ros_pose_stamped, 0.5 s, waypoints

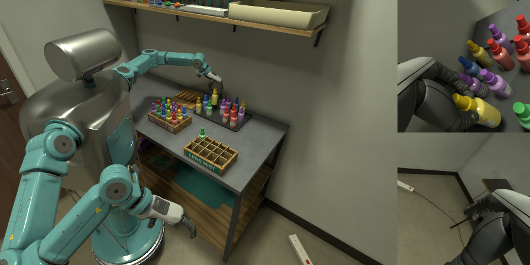R 439 -348 187, 0 0 -100, 100 0 0, 96, tips 15 -12 123, 21 106 124, 4 106 125. L 494 556 141, 0 0 -100, -98 -18 0, 16, tips 15 -31 124, 24 -62 125, 7 -62 125. Base. Camera 548 -621 752, -10 78 -62, 99 14 1
right_pose: {position: {x: 0.4390, y: -0.3481, z: 0.1875}, orientation: {x: 0.707, y: 0.707, z: 0.001, w: 0.000}}
right_gripper: {position: 0.0960}
right_thumb: {thumb_x: 0.0150, thumb_y: -0.0120, thumb_z: 0.1231}
right_index: {index_x: 0.0212, index_y: 0.1056, index_z: 0.1243}
right_middle: {middle_x: 0.0040, middle_y: 0.1063, middle_z: 0.1253}
left_pose: {position: {x: 0.4941, y: 0.5556, z: 0.1413}, orientation: {x: -0.767, y: 0.642, z: 0.000, w: 0.002}}
left_gripper: {position: 0.0160}
left_thumb: {thumb_x: 0.0148, thumb_y: -0.0306, thumb_z: 0.1238}
left_index: {index_x: 0.0236, index_y: -0.0616, index_z: 0.1253}
left_middle: {middle_x: 0.0065, middle_y: -0.0615, middle_z: 0.1247}
base: {forward: 0.0000, left: 0.0000, turn_left: 0.000}

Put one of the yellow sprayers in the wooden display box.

right_pose: {position: {x: 0.4393, y: -0.3480, z: 0.1872}, orientation: {x: 0.707, y: 0.707, z: 0.001, w: 0.000}}
left_pose: {position: {x: 0.4945, y: 0.4588, z: 0.2210}, orientation: {x: -0.769, y: 0.639, z: -0.001, w: -0.003}}
left_gripper: {position: 0.0003}
left_thumb: {thumb_x: 0.0168, thumb_y: -0.0512, thumb_z: 0.1168}
left_index: {index_x: 0.0222, index_y: -0.0501, index_z: 0.1218}
left_middle: {middle_x: 0.0055, middle_y: -0.0530, middle_z: 0.1212}
